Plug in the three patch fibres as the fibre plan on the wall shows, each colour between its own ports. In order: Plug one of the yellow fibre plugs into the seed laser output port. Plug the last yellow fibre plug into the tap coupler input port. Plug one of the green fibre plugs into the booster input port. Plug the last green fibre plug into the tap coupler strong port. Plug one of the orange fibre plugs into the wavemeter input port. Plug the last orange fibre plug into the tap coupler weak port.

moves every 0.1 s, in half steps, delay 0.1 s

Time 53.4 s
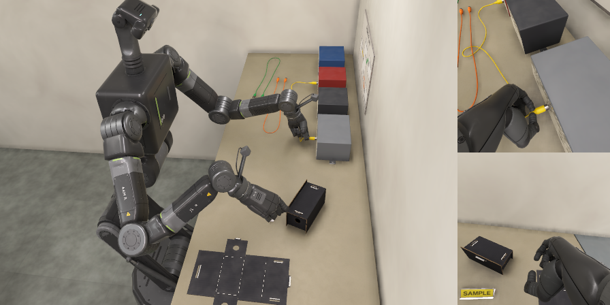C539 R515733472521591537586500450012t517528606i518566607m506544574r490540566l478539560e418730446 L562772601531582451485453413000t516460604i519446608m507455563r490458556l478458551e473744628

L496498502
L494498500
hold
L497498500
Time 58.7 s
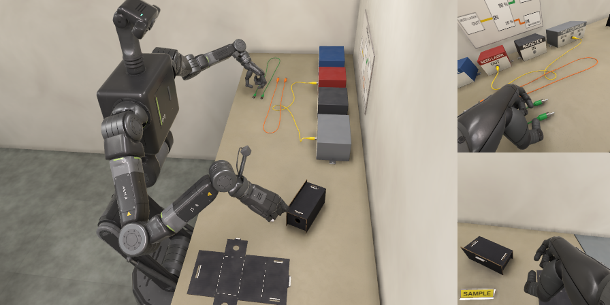C539 R515733472521591536586500450012t517528606i518566607m506544574r490540566l478539560e418730446 L512768708490592462404500526012t517472607i517434608m506457574r490460566l479461560e436721687

L495534482500508500500t500498500i500502500m501500500r500499500l501500500
L496530486t500498499i500502499m500500499l500500499
L496526489502502501500t500499500i500501500m500500501r500500501l500500501
L498524490i500502499
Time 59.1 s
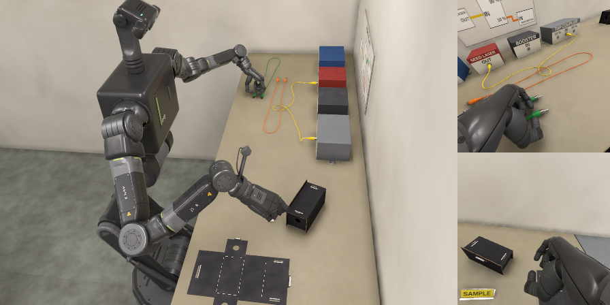C539 R515733472521591536586500450012t517528606i518566607m506544574r490540566l478539560e418730446 L511775705488592463405500531009t517470606i518436608m507457574r490459566l479461559e436724685

L500514494500500500500t500498499i500504499m500500497r500500497l500500498
L503504497t500501501i500500501m500500501r500501500l501500500
Li500499501r500500501
Li500497502
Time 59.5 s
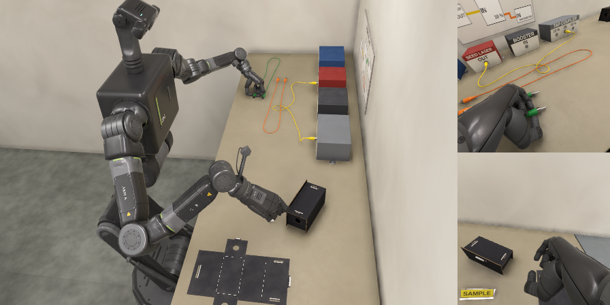C539 R515733472521591537587500450012t517528606i518566607m506544574r490540566l478539560e418730446 L511778704488592463405500531006t518469605i518438607m506457573r490460565l479461559e437725684

Lt500499501i500501501
Lt500496501i500504501
hold
Lt499496500i500505500
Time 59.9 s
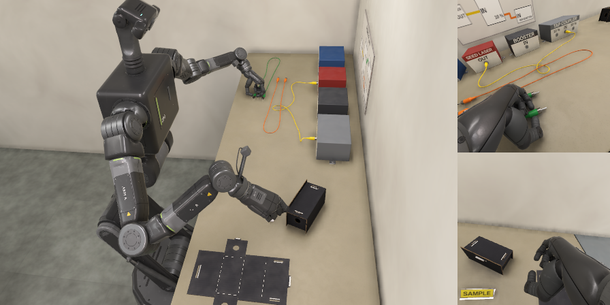C539 R515733472521591537586500450012t517528606i518566607m506544574r490540566l478539560e418730446 L511778704488592463405500531006t518468606i518439608m506457575r490460566l479461560e437725684

Lt499499500i500502500
Lt499500499i500502499m500500499r500500499
Lt500498498i501503498m500500497r500500497l500500497
hold
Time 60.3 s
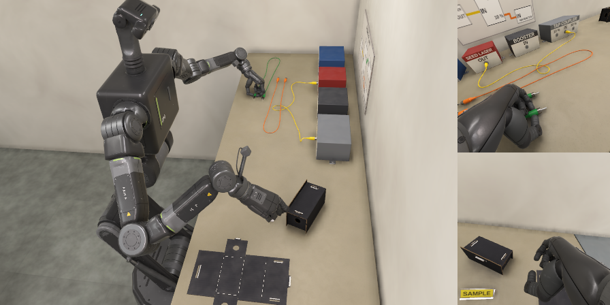C539 R515733472521591537586500450012t517528606i518566607m506544574r490540566l479539560e418730446 L511778704488592463405500531002t518466606i518441607m506457574r490459566l479461560e437725684

Lt500497499m500500497r500500497
Li500503500m500500497r500500497l500500498
hold
L498500499t500496499i500504499m500500497r500500497l500499498
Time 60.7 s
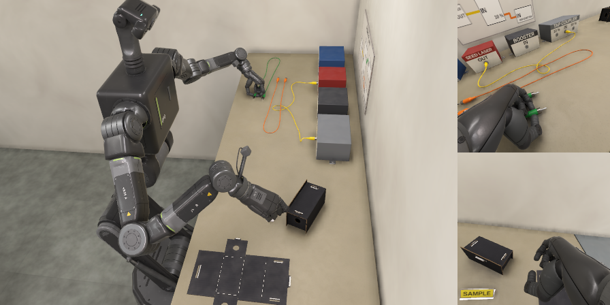C539 R515733472521591536586500450012t517528606i518566607m506544574r490540566l478539560e418730446 L511778704488592463405500531001t518466605i519442607m506457570r490460562l479461556e437725684

L497492500t500492497i501508497m500500497l500499498
L497480500t501488494i502512494m500500497r500499497l500499498
L500466500500496500500t501490495i502510494m500500497l500499498
L503456497502490501500t501493497i501507497m500500497r500499497l500499498
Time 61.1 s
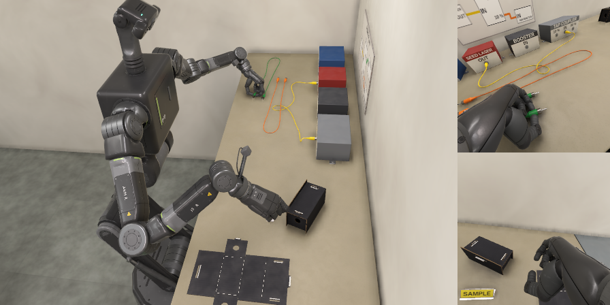C539 R515733472521591536586500450012t517528606i518566607m506544574r490540566l478539560e418730446 L511776704488592463405500531000t518465605i518443607m506457567r490459560l478460554e436725684

L511452488500480503500t501495498i501505498l500499498
L521450479499468504500m500499498r500499498l500499498
L533460468499458504500i501506497
L544468462500452506500t500493497r499499499
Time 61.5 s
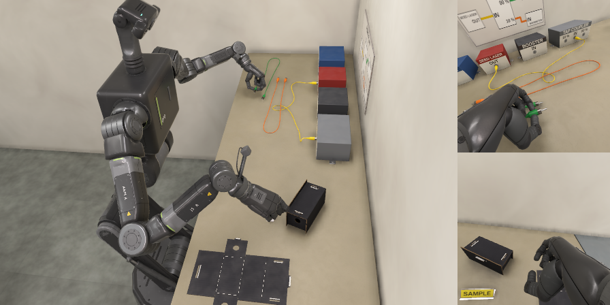C539 R515733472521591536586500450012t517528606i518566607m506544574r490540566l478539560e418730446 L514766701493592461401498513001t518465606i518443608m506456564r490458556l478458551e429726684

L548472457499450507500m500499499r499499499
L548474457499450507500t501492496i502508495
L547478456498450506500t502491496i502509495
L547484456498450506500t502489495i502510494
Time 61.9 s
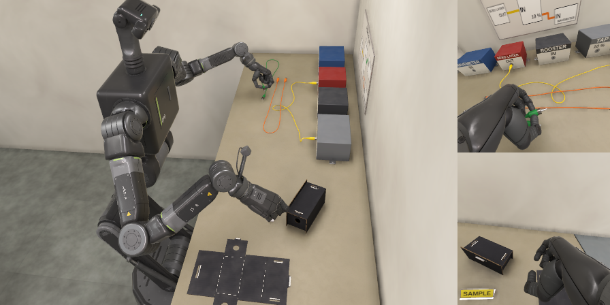C539 R515733472521591536586500450012t517528606i518566607m506544574r490540566l478539560e418730446 L523761694501592460402493481001t518465606i518443608m506455563r490457556l478458551e427727683

L549490456498448506500t502488494i502512493
L549498456496448505500t501487493i502513492
L549504456497448503500
L549512456496450505500
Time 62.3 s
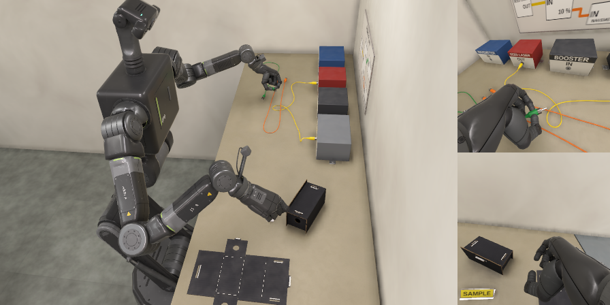C539 R515733472521591536586500450012t517528606i518566607m506544574r490540566l478539560e418730446 L534759684512591461417488446001t518465606i519443607m506455562r490457556l478458551e431730681

L548518454496448505500t502487493
L549524456496448505500
L552528455495450503500t502489494i500511493
L554528457496452502500t502490495i500510494
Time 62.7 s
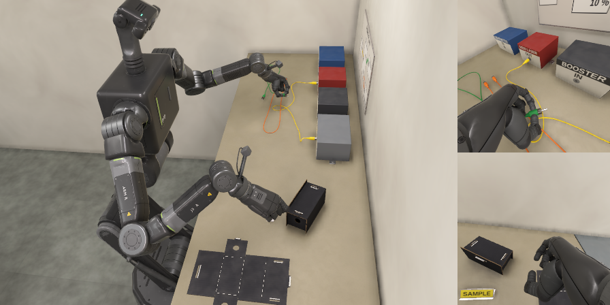C539 R515733472521591536586500450012t517528606i518566607m506544574r490540566l478539560e418730446 L545763675524591465443484419001t518465606i521443608m506455562r490457556l478458551e443736673

L553526464497458503500t502491496i500509495
L555522471497466503500t502493497i500507497
L554518478499474502500t501494497i499506497
L551516481497480500500t501493496i500507496
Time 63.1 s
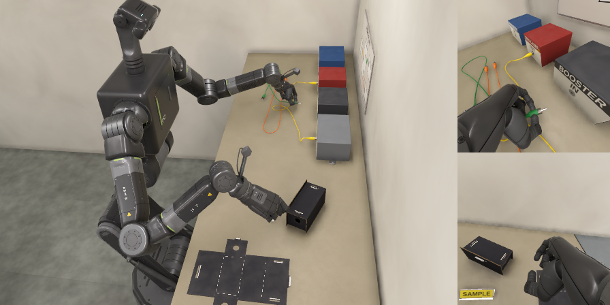C539 R515734472521591536586500450012t517528606i518566607m506544574r490540566l478539560e418730446 L559770667532590472473480406001t519465606i519443608m506455562r490457556l478458551e461740657

L546512487498486499500t501494497i501506497
L536508492500490500500
L520504496500494500500
hold
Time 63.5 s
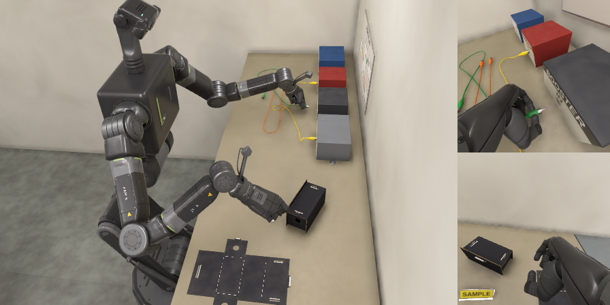C539 R515734472521591537586500450012t517528606i518566607m506544574r490540566l478539560e418730446 L569773664534590474483479404001t519465606i518443608m506455562r490457556l478458551e469738651

hold
hold
hold
hold
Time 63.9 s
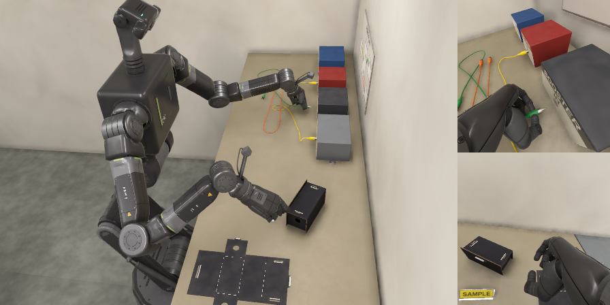C539 R515734472521591537586500450012t517528606i518566607m506544574r490540566l478539560e418730446 L569773664535590475483479404001t519465606i518443608m506455562r490457556l478458551e469738651

L497498503
hold
hold
hold
L508494499
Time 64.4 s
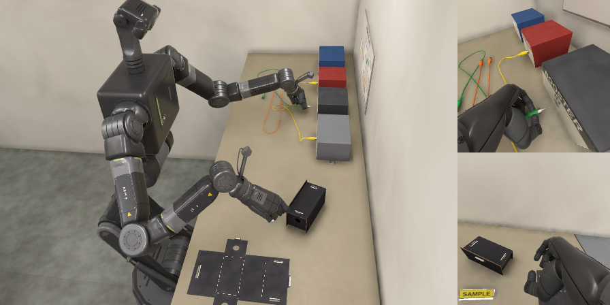C539 R515734472521591537586500450012t517528606i518566607m506544574r490540566l478539560e418730446 L569773664535590474483479404001t519465606i518443608m506455562r490457556l478458551e469738652

L517490499500500503500
L520490499
L518494497500498503500
L513496498
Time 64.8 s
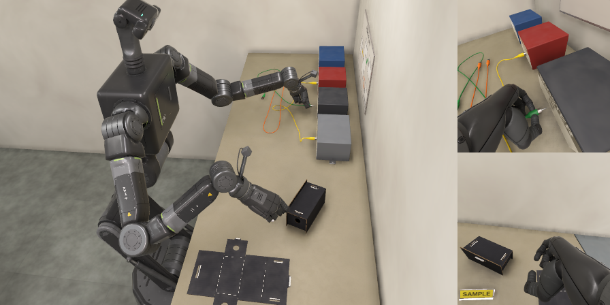C539 R515734472521591537586500450012t517528606i518566607m506544574r490540566l478539560e418730446 L572772664533591475483479404001t519465606i518443608m506455562r490457556l478458551e473736650

L510496498
L508498499
L510498498
L504498498
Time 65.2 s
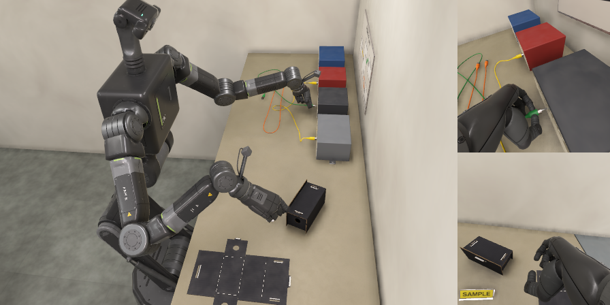C539 R515734472521591537586500450012t517528606i518566607m506544574r490540566l478539560e418730446 L575771664533591475484479404001t519465606i518443608m506455562r490457556l478458551e476734649

hold
Lt501493497i502507495
Lt501494498i501506496
Lt501492497i501508495m500500501
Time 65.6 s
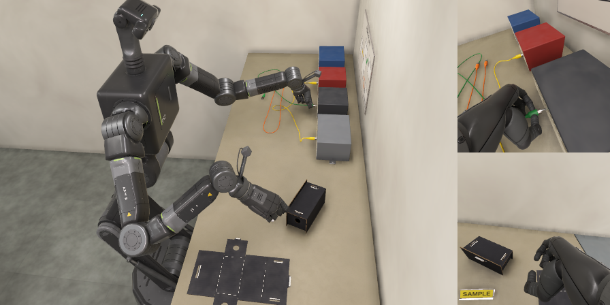C539 R515734472521591537587500450012t517528606i518566607m506544574r490540566l478539560e418730446 L575771664533591475484479403001t518465606i519443608m506455562r490457556l478458551e476734649

L504498498t502486493i502513492r500500501l501501501
L508498497t502487493
L512498495t503486492i503514491
L514498493t503483490i502517488
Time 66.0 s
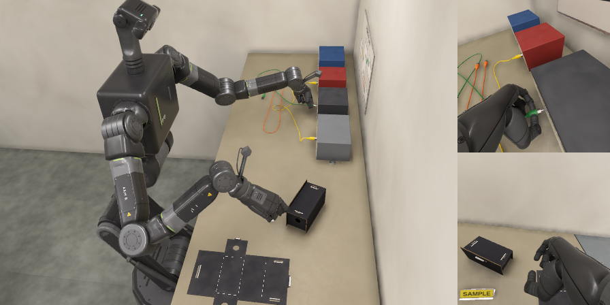C539 R515733472521591537587500450012t517528606i518566607m506544574r490540566l478539560e418730446 L576771664533591475485479403001t518465606i520443608m506455563r490458557l478459552e477734648

Lt504480488i503519486r500499499l500499499
L507498495t504478486i504521484m500500499
Lt505475484i505523482
Lt505473481i506525480
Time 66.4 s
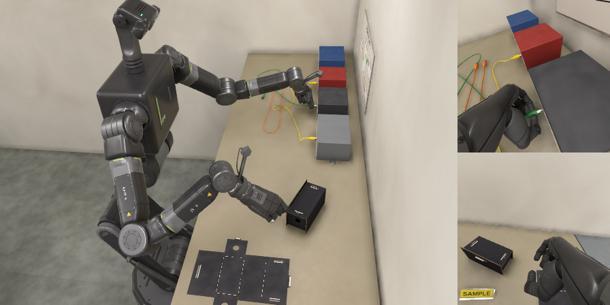C539 R515733472521591537587500450012t517528606i518566607m506544574r490540566l478539560e418730446 L576771663533591475485479403000t517464606i519443607m506455563r490457556l478458551e478733647

Lt504479487i504520486
L500498500t501493496i501508496
L497498500t500501500i500500499
L497498500t500502500i500499500
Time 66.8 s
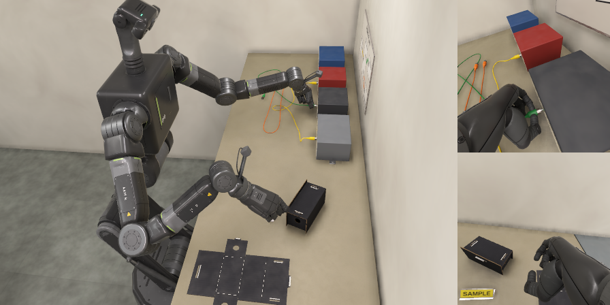C539 R515733472521591537586500450012t517528606i518566607m506544574r490540566l478539560e418730446 L576771663533591475484479403000t517464606i518443608m506455562r490457556l478458551e478733648

Lt500502500i500498500
L497498500t500503500i500498500
hold
L489498501
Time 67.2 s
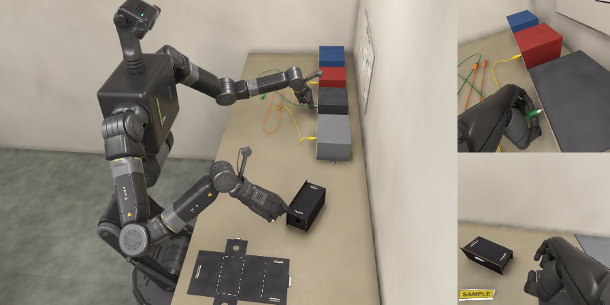C539 R515734472521591537586500450012t517528606i518566607m506544574r490540566l478539560e418730446 L576771663533591475484479404005t517467606i518440608m506455562r490457556l478458551e477734648

L480498501500500497500t500500499i500498500m500500502r500501501l500501501
L476498503t500499500m500501503r500501502
L476498503500500497500
Lt500500501m500501505r500500503l500500503e485504514
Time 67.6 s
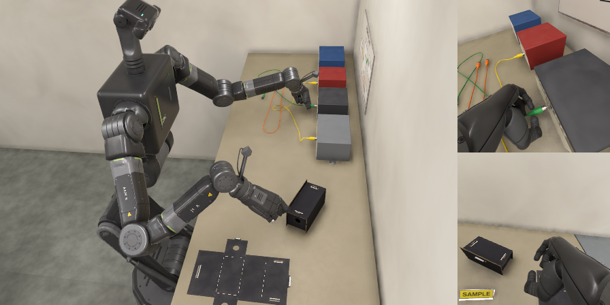C539 R515734472521591537586500450012t517528606i518566607m506544574r490540566l478539560e418730446 L572771664535590475484479404006t517468606i518438608m506456565r490458557l478459552e473737650

Lm500500506r500501504l500501503
L499498502m500500506r500501503
Lt501497500i500503500m500500506r500502507l501502506
Lt500495500i500505500
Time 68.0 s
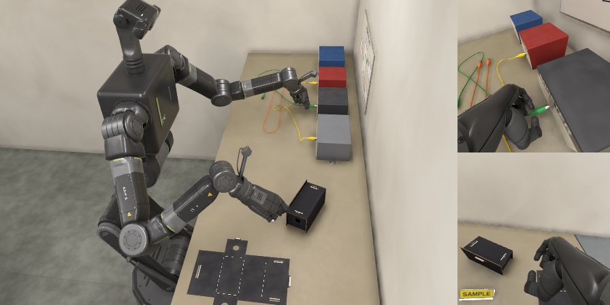C539 R515734472521591537586500450012t517528606i518566607m506544574r490540566l478539560e418730446 L572771664535590475484479403006t517468606i518438608m506456571r490459561l478460555e472736651

hold
Lt500497500i500505500r500500501
Li500505500
Li501505500
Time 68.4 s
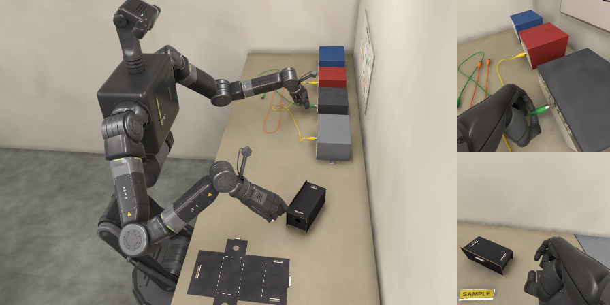C539 R515734472521591537586500450012t517528606i518566607m506544574r490540566l478539560e418730446 L572771664535590475484479404000t517463606i518443608m507456574r490460566l478461560e472736651

Lt500503500i500501500
Lt501493495i502508494m500500499r500500498l501500499
Lt503483488i504516487m500500497r500500497l501500497
Lt504476483i505522482
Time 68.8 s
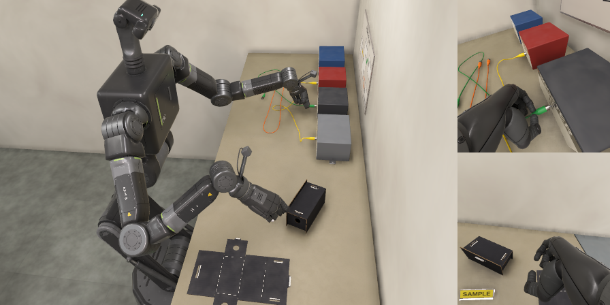C539 R515734472521591537586500450012t517528606i518566607m506544574r490540566l478539560e418730446 L572771664535590475484479404000t518463605i519446607m507456574r490460565l479461559e472736651

Lt503478486i505521484m500500497r500500497
L504496498t502482489i504518488m500500497r500500497l501499497
L511496496t502484491i504516490m500500497
L517496493t503481488i505519487m500500497r500500497
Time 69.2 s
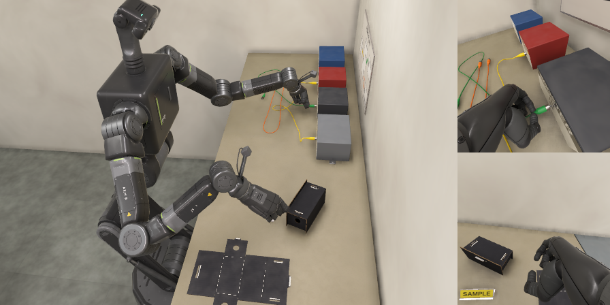C539 R515733472521591537587500450012t517528606i518566607m506544574r490540566l478539560e418730446 L571772664535590475484479403000t518462605i519446608m507456570r490460562l479460555e472736651

L520496489t503479486i505521485m500500497r500500497l500500498
L523494486t504477483i506523482m500500497l500500498
L526492483t504476482i506524480m500500497r500499497l500500498
Lm500500497l500499498
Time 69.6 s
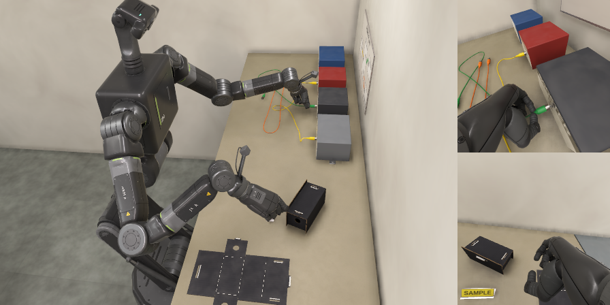C539 R514733472521591536587500450012t517528606i518566607m506544574r490540566l478539560e418730446 L572772663534591475485479403000t517461606i519446608m507456566r490460559l479460553e474736650

L525492490
L521494494
L521496494m500499499r499499499l500499499
L519498490
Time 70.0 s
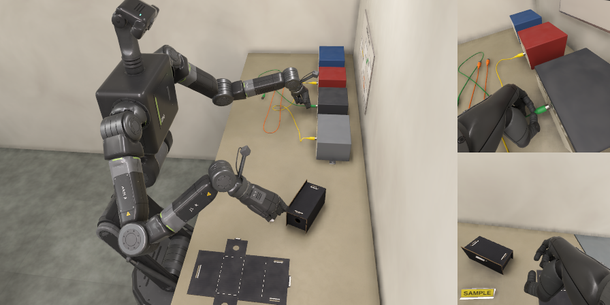C539 R514733472521591536587500450012t517528606i518566607m506544574r490540566l478539560e418730446 L573772663534591475485479403000t517461606i519446608m507456564r490459557l479459551e475735649

L519498487
L519496487r500498500
L519494487
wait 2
L514496491
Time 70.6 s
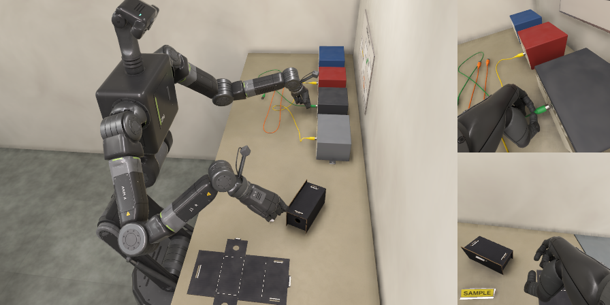C539 R514733472521591536587500450012t517528606i518566607m506544574r490540566l478539560e418730446 L573772663534591475485479403000t517461606i519446608m507455563r490457556l478458551e475735649

L505496494
L498496499
L494498500
L493498499
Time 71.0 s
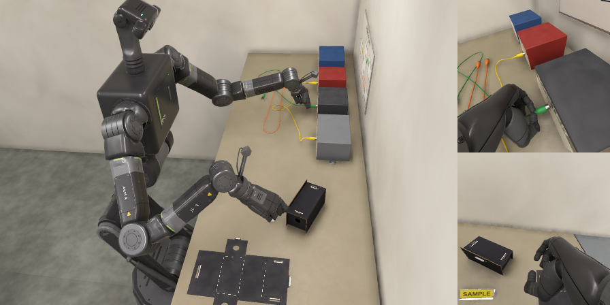C539 R515733472521591536586500450012t517528606i518566607m506544574r490540566l478539560e418730446 L573772663535590475484479404000t517461606i519446608m507455563r490457556l478458551e473736650

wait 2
Li506524481
Lt503484488i504517487m500500502r500501501l500501501
Lt501498497i501501496m500502507r500502506l501501503
Lt500509500i499489499m499500507r500501506l501502507
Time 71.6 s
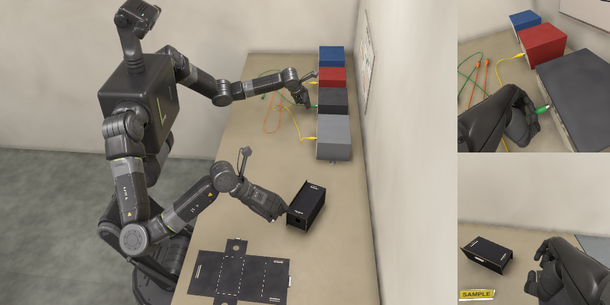C539 R515734472521591537586500450012t517528606i518566607m506544574r490540566l479539560e418730446 L573772663535590475484479404000t518461606i519446608m507456565r490458558l478459552e473736650

Lt499512501i498487500m500501505r500501505l500502505
Lt499513502i498487501m500500506l500501503
Lt499506501i499495501m500501504r500500502l500500502
Lt500501500m500500503r500500502
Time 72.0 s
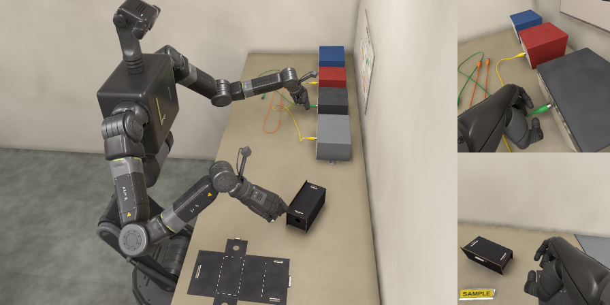C539 R515734472521591537586500450012t517528606i518566607m506544574r490540566l478539560e418730446 L572772663535590475484479404013t518473607i517433607m507457572r490459563l478461557e472736650

L499496502500502500500r500500502
L490484505500504500500t500499500i500501500l500500502
L481470510500506500500i500501500r500501501
L476464516501510498500r500501501
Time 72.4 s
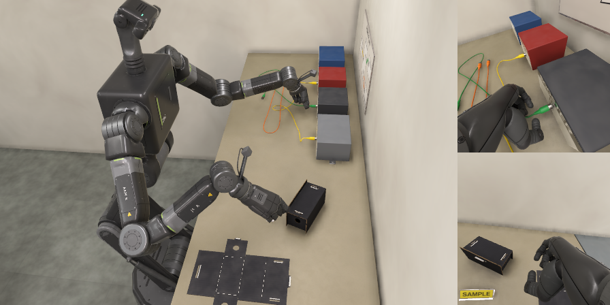C539 R515734472521591537586500450012t517528606i518566607m506544574r490540566l478539560e418730446 L571770664534590474482479404012t518473606i517433608m507457574r490459565l478461559e472736651

L473462519501514498500
L466462524501520498500
L464464527501528498500
L458472535504538498500
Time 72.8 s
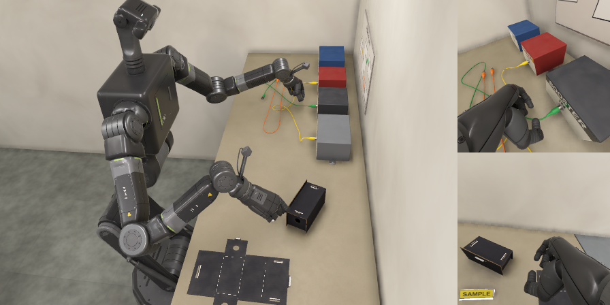C539 R515734472521591537587500450012t517528606i518566607m506544574r490540566l478539560e418730446 L564762668532590471470481407012t518472607i517434608m507457574r490460566l478461560e466736658

L455474540505544497500
L453476541504548495500
L455478543503550497500
L453482544503550497500
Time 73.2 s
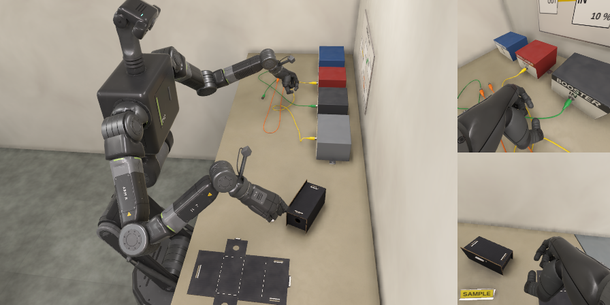C539 R515733472521591537587500450012t517528606i518566607m506544574r490540566l478539560e418730446 L555757677523591465440485421012t518472607i517434608m507457574r490460566l478461560e454734670

L453486541504550495500
L453492541504550495500
L452496543504550495500
L453500541502550494500
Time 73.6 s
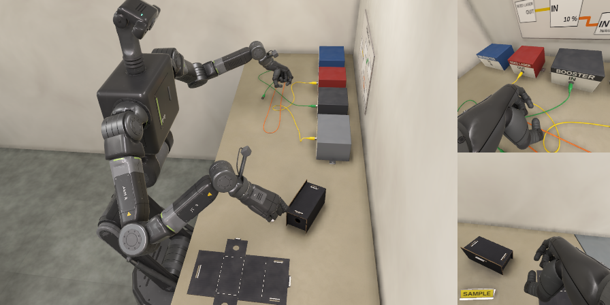C539 R515733472521591537587500450012t517528606i518566607m506544574r490540566l478539560e418730446 L543755687511591461413490452012t518472607i517434608m507457574r490460566l478461560e441727681

L453504541502550494500
L453510541502550494500
L452512540502550494500
L450516542501552496500
